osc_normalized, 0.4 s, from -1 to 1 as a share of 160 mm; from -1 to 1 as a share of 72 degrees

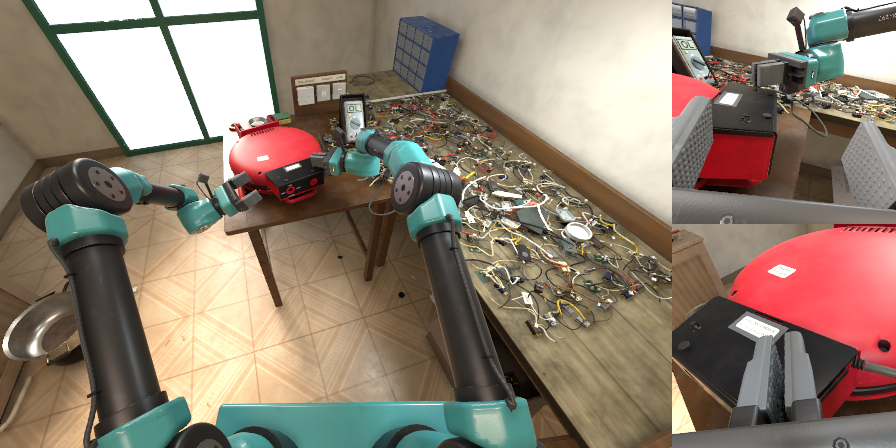R 866 63 156, 34 93 -15, 94 -35 -1, 6. L 717 262 162, 49 -83 26, -86 -50 0, 94. Camera 48 -1 739, 66 -1 -75, -1 -100 0

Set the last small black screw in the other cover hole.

[-0.001, 0.000, -0.033, 0.000, 0.000, 0.000, 0.87, 0.000, 0.000, 0.000, 0.000, 0.000, 0.000, -0.99]
